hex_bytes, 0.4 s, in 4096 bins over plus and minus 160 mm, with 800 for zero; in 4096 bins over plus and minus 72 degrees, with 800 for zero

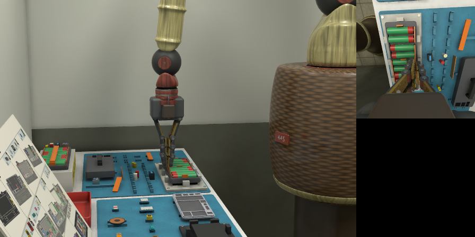R -31 392 1463, 0 100 0, -99 0 -16, 1. Base. Camera 1270, 0 18 98, 100 0 0

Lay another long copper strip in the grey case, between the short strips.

8088037EC7F57FE800EAB800800800
